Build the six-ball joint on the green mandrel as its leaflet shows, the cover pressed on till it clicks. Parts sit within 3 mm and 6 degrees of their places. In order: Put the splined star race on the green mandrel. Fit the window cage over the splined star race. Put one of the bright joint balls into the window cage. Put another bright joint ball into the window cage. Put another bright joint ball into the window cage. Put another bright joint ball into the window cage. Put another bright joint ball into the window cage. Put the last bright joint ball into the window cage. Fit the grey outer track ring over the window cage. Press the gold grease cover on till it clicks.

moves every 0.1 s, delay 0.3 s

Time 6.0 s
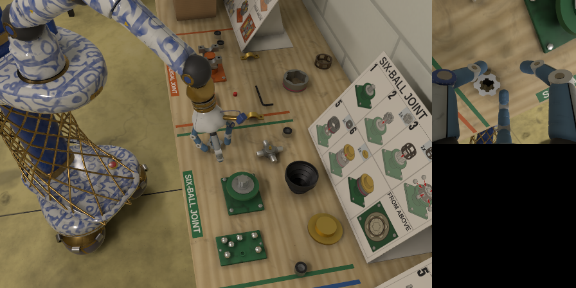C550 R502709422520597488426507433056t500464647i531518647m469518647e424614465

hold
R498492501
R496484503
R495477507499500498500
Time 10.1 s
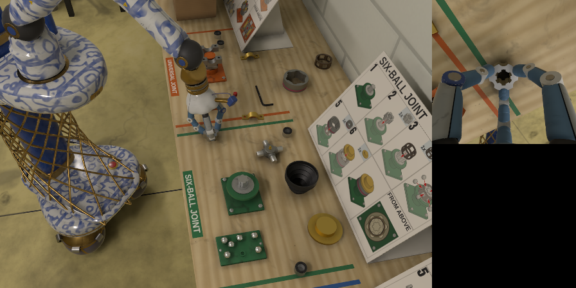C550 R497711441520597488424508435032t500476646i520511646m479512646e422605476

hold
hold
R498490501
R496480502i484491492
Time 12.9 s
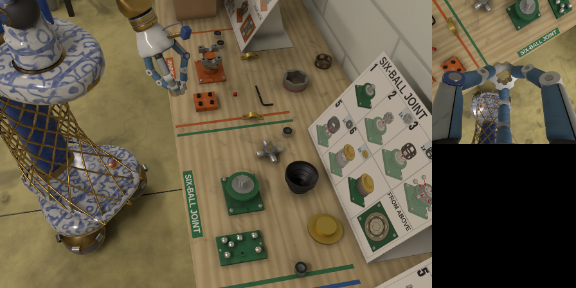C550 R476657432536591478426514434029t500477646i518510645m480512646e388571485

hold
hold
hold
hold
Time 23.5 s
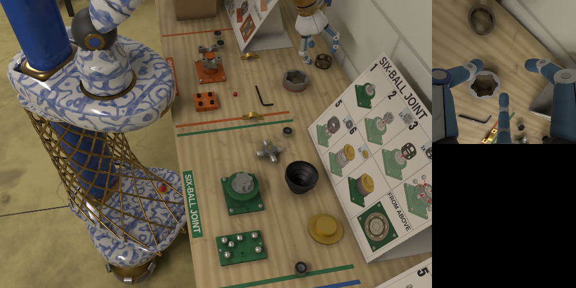C550 R580688504535594500530489405070t500458646i537522646m463521646e487591479

R512517521498492502500
R508513513499494501500
R504507507
hold
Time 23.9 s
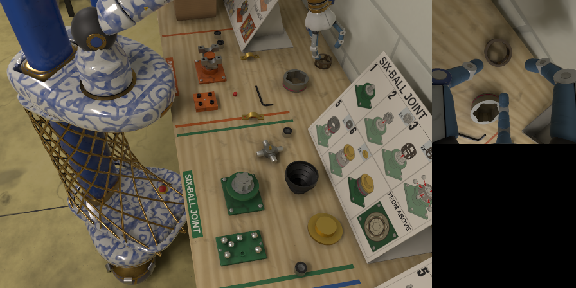C550 R588697519528596500546486412070t500458646i537522646m463521646e497611488

hold
hold
hold
R501508501
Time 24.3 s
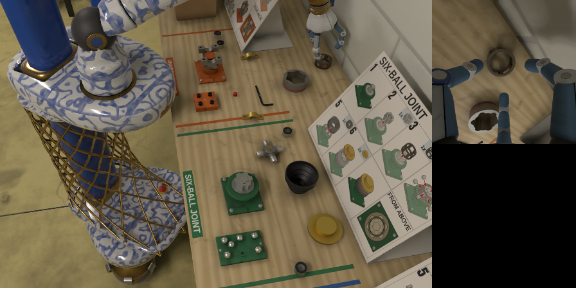C550 R589700522528596500550486414070t500458646i537522646m463521646e500618490

R503516503500499500500
R505521503
R505522502
R504518501
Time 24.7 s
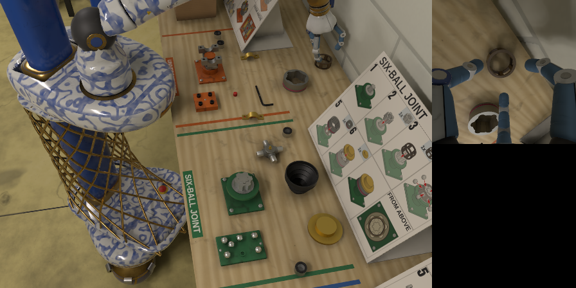C550 R590702522528596500550486414070t500458646i537522646m463521646e500619490

R503513500
R502506500
hold
R500500500
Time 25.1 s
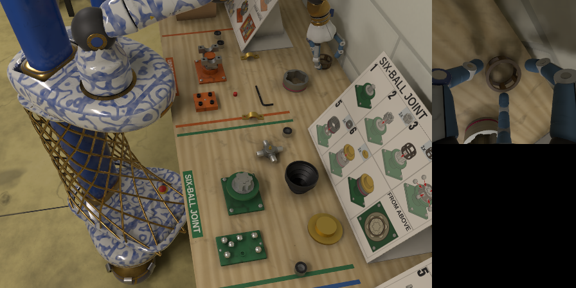C550 R592711523528596501550486415070t500458646i537522646m463521646e502628492

hold
Rt500502500i498499500m502499500
Rt500504500i496497500m504498500
hold
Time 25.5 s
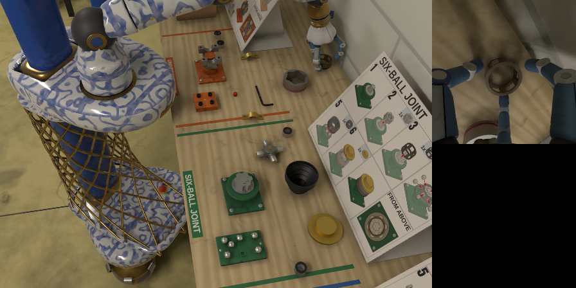C550 R592712523528596501550486415070t500458646i537522646m463521646e502630492

Rt500504500i496498500m504498500
Rt500504500i496498500m504498500
Rt500504500i496498500m504498500
Rt500504500i496498500m504498500
Rt500499500i496498500m500499500
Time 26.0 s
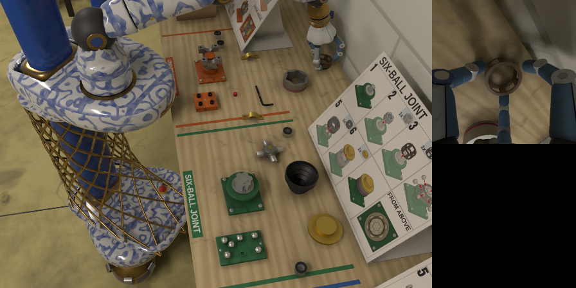C550 R592712523528596501550486415061t500462646i533519646m466520646e502630492

Rt500502500i497498499m503498499
Rt500507498i491495497m510494497
Rt500513497i485491495m516491495
Rt500513496i484491494m517490494
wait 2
R497491499i486491495
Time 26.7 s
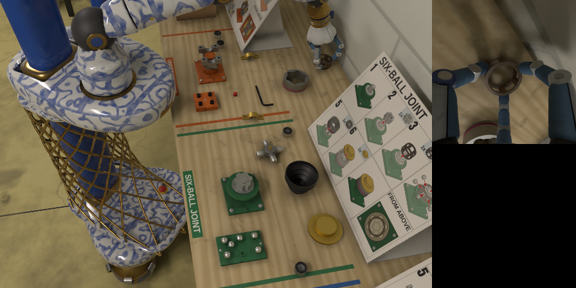C550 R592712523528596501550486415053t500465646i529517646m470517646e502630492

R494481496500501500500
R491473489501503499500t500513496m515489494e493463488
R488468481502505497500
R483467473502506496500
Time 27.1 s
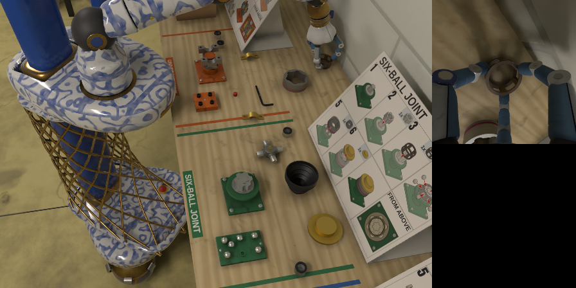C550 R592710523528596501550486415049t500466646i526515645m472517646e502627492

R479469465502508496500
R477473461503508497500
R476477458503508497500m514488494
R475481456502508497500
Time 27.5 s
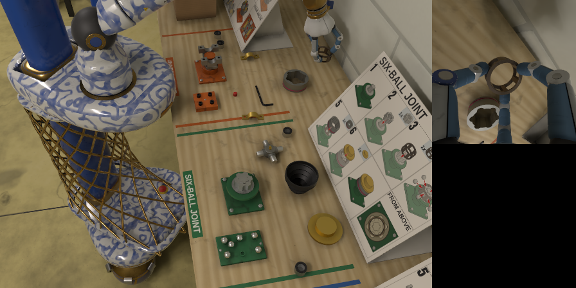C550 R587697515533595501544486411049t500466646i526515645m472517646e496607485

R474483455502508497500
R474486455503508498500
R475488454503508498500m514487494
R475490455502508499500
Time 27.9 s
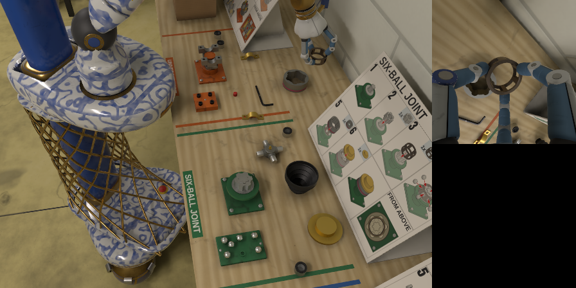C550 R577687497539592501532487406049t500466646i526515645m472517646e485588476

R474492454501508500500
R474493455502508500500
R475494454502509500500
R475495454501509501500
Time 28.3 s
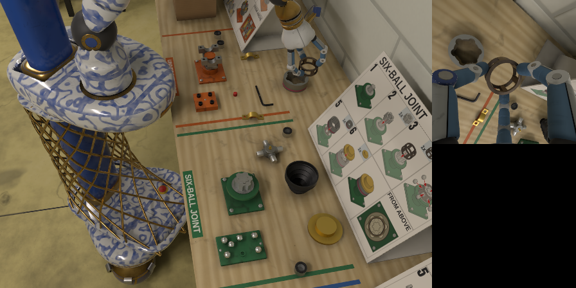C550 R565681477542591500520490402049t500466646i526515645m472517646e473577467

R474497455501508502500t500514496i488493496m513487494
R474498454501508502500
R475499454500509503500
R475500454500509503500e487497485
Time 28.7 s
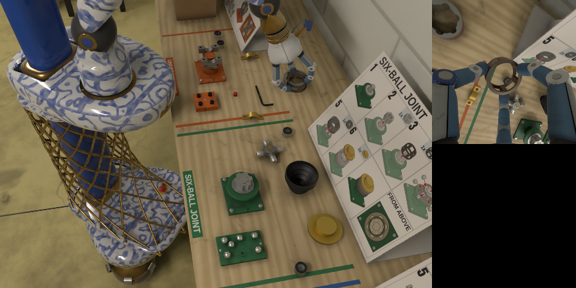C550 R554679457542590497507493401049t500466646i526515645m472517646e464571460

R475501454500509503500e488498484
R474502453499508504500
R475503454499509505500
R475505456499509505500
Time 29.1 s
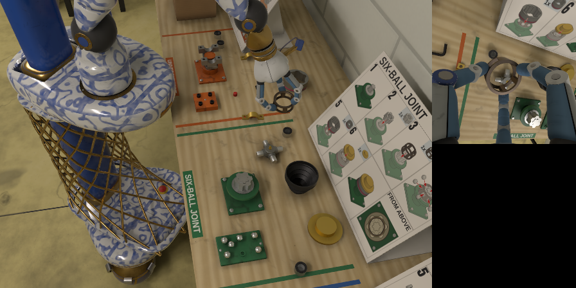C550 R543679436539592492494494400048t500466646i525515646m471516646e457568453

R475507455498509505500i490492496m514487494
R476509456498509505500
R477511458498509505500
R480513464497508504500
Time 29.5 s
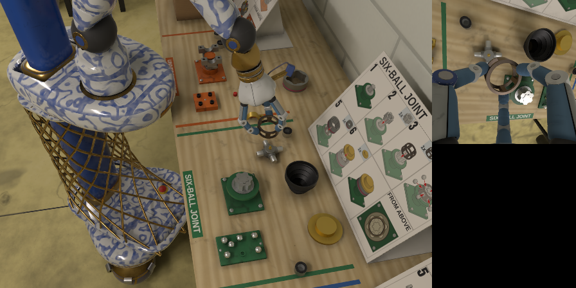C550 R531680416532594487482493402048t500466646i525515646m471516646e454568448

R483514469497507504500
R489512478498505503500
R492510486499503502500
R495506493499502501500
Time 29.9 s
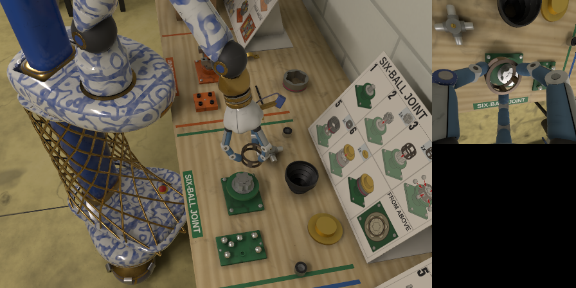C550 R521685397523595481470488405048t500466646i525515646m471516646e456570442

hold
Ri491493496m514486494
hold
hold
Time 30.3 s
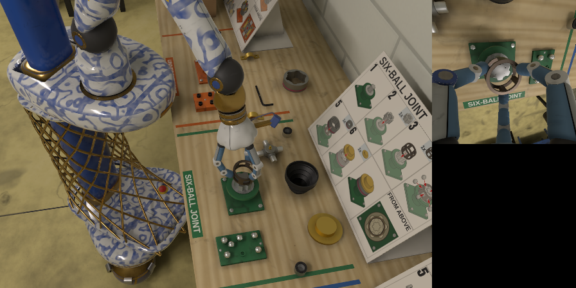C550 R517690390519596478465486407048t500466646i525515646m471516646e459573440

R499501501497500497500
R499503501495500495500
R498505501495499495500
R498506501496499495500
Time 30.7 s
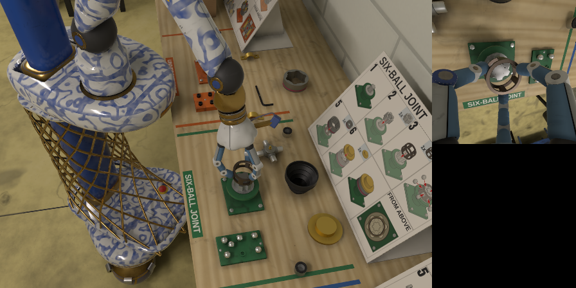C550 R517690390519595477465485408048t500466646i526515646m471516646e459573440

R499507500i492493496
R500508501
R500510500
R500511500
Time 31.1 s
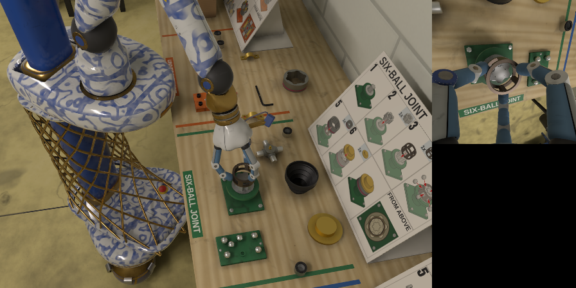C550 R517693390527592471464481408048t500466646i526515646m471516646e460572442

R499512500
R500510500
R500506500
Rt499514496i493493497
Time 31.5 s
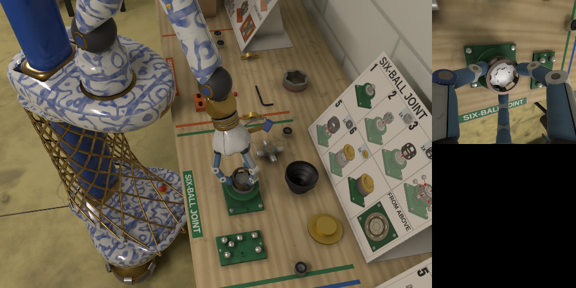C550 R517697390527592471464482408048t500466646i526514646m471515646e462574441

hold
hold
Rt500507498i496497498m507493497
Rt500501500i499500500m500500501
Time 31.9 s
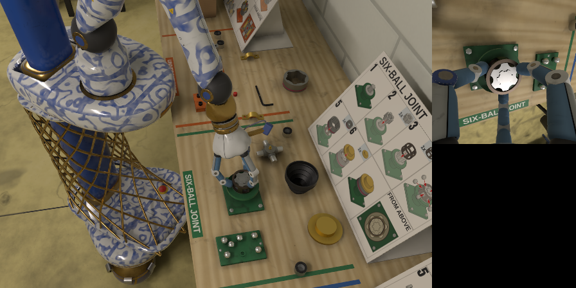C550 R517699390527592471464481408049t500466646i526514646m471515646e464575440

Rt500499500i501501500m499500500
Rt500499500m498500500
Rt500498500i502502500m498501500
Rt500497500i503502500m498501500
Rt500494500i509506500m495503500
Rt500496500m496503500
Rt500499500i505503500
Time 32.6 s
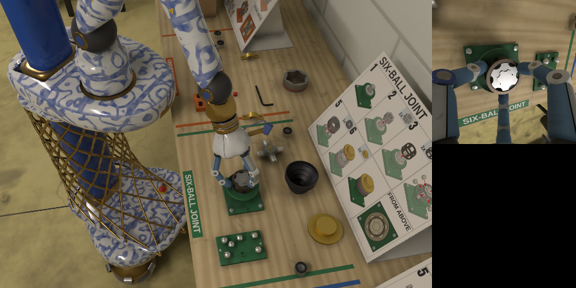C550 R517699390527592471464481408053t500463646i528515646m469517646e464575440

hold
Rm499501500
hold
R500496500
R500490500
R499486500
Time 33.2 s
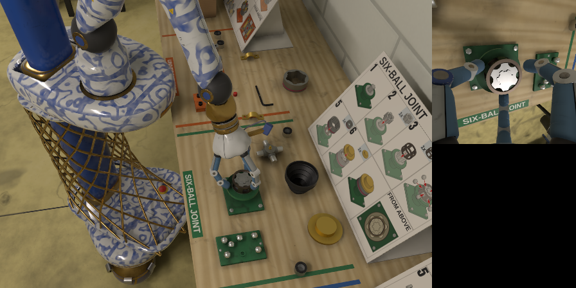C550 R517699390527592471464482408065t500459646i535520646m465520646e464575440

R499487500
R500490500
hold
hold
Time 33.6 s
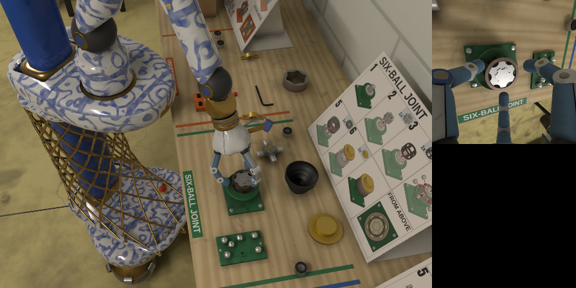C550 R517696390527592471464481409065t500459646i535520646m465520646e462574441

hold
R501498498501503499500t500505500i496498500m505498500
R501496496502506497500t500511500i491495500m510495500
R501494493502509496500t500512500i490495500m510494500
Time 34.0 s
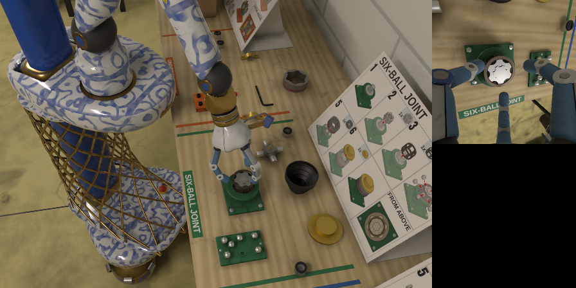C550 R517693390527592471464481408065t500459646i535520646m465520646e460573442

R502494490503511496500t500512500i490495500m510494500
R503495488505514496500t500510500i491495500m510494500
R503496486505515495500t500505500i492495500m504498500
R503497485505516495500t500504500i497498500m504497500
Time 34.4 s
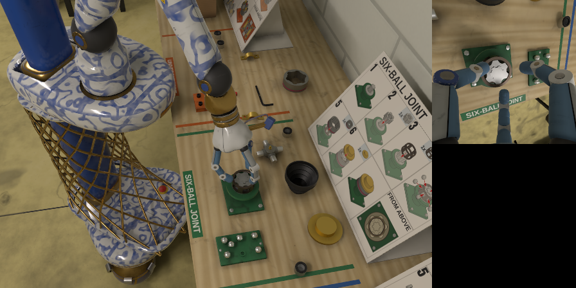C550 R517692388527592471456485411048t500469646i528516646m472516646e460572441

R503497484506516495500t500501500i501500500m501499500
R503499484506516495500t500504499i496498499m506497498
R503500484506516496500t500501500i499499500m502499500
R503501485506516497500t500503499i496498499m504498499e504506489
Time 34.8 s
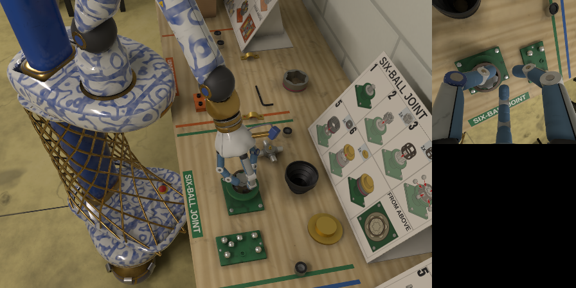C550 R519690383527592472436495423029t500478646i519511646m480512647e460573439

R504502485506516497500t500499501i500500501m499501501e504507489
R503502484507516497500e507509490
R503503485507516498500e509510491
R503504485507516499500
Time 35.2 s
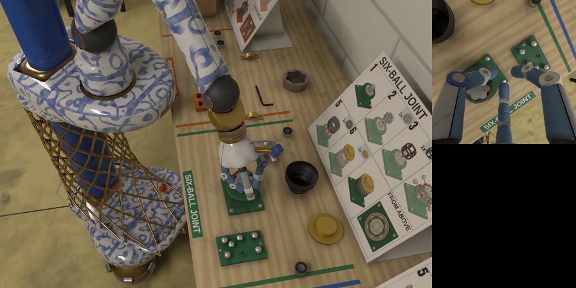C550 R520690376526593474420506441024t500481646i518510646m483510646e461576434

R503505485507516500500
R503506486507516501500
R504507488508515501500
R503508488508515502500
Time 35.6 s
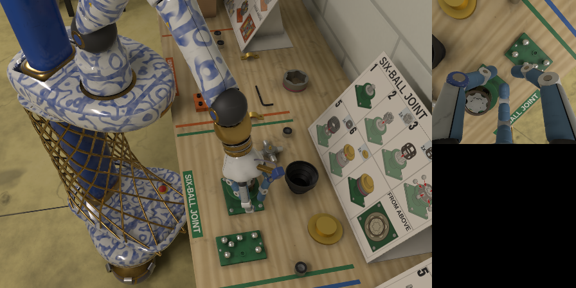C550 R521691369523595478408514464025t500480647i518510647m482510647e465580430

R502509487507516503500
R503509489507516503500
R503510491507515503500
R502511492506515504500
